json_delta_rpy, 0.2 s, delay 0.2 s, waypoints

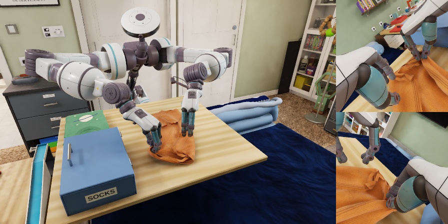R 878 -303 918, 16 12 -98, 95 26 19, 0, tips 20 46 154, 29 64 155, 6 66 155. L 882 -155 943, 12 -17 -98, -79 58 -20, 36, tips 21 -30 153, 30 -86 155, 6 -86 155. Base. Camera 1467 -595 1407, -76 46 -46, 53 85 -2

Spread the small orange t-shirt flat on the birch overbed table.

{"right": {"position": {"x": -1.1, "y": -2.0, "z": -2.7}, "rotation": {"roll": -0.3, "pitch": -0.2, "yaw": 0.4}, "thumb": {"thumb_x": 4.0, "thumb_y": 33.8, "thumb_z": -13.7}, "index": {"index_x": 0.0, "index_y": -22.6, "index_z": -9.9}, "middle": {"middle_x": 0.6, "middle_y": -10.8, "middle_z": -5.6}}, "left": {"position": {"x": -0.1, "y": -9.7, "z": -4.9}, "rotation": {"roll": -0.3, "pitch": -0.4, "yaw": 1.0}, "thumb": {"thumb_x": 0.1, "thumb_y": 0.9, "thumb_z": -0.2}, "index": {"index_x": 0.0, "index_y": -0.3, "index_z": -0.5}, "middle": {"middle_x": 0.0, "middle_y": -0.8, "middle_z": -0.7}}, "base": {"forward": 0.0, "left": -0.1, "turn_left": 0.0}}
